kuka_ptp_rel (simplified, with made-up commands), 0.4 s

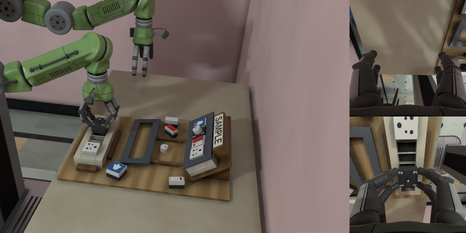R joints -22 -47 87 70 124 143 -35, 371 -82 84, 0 0 -100, -100 0 0, 38, tips 19 -26 146, 18 27 146, -18 27 146, -18 -26 146. L joints 3 -30 96 50 113 155 -160, 455 220 149, 0 0 -100, 0 -100 0, 126, tips 18 74 147, 18 -74 147, -18 -74 147, -18 74 147. Torso joints 677. Base. Camera 677 -1062 805, -6 82 -56, 99 11 6

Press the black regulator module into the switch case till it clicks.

R: PTP_REL {A1 0.37, A2 0.98, A3 -1.88, A4 0.09, A5 1.19, A6 -1.55, A7 0.28}
R: GRIP(22.5)
